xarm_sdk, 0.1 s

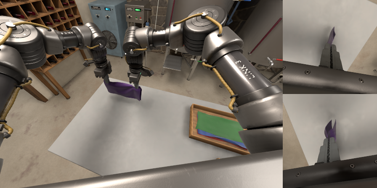R 571 -32 152, 0 0 -100, -94 34 0, 2. L 640 152 152, 0 0 -100, 94 -34 0, 2. Base. Camera 127 -8 618, 63 -8 -77, -12 -99 0
right.set_servo_cartesian([571.1, -32.3, 152.1, 179.9, 0.1, -109.7])
right.set_gripper_position(16)
left.set_servo_cartesian([639.7, 152.4, 151.8, 179.9, -0.3, 70.3])
left.set_gripper_position(15)
base.move(0.0, 0.0, 0.0)

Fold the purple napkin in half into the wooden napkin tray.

right.set_servo_cartesian([566.1, -68.8, 161.2, 179.6, 0.1, -102.7])
right.set_gripper_position(0)
left.set_servo_cartesian([610.9, 122.1, 161.6, 179.9, -0.3, 77.0])
left.set_gripper_position(4)
base.move(-0.1, 0.0, 0.0)
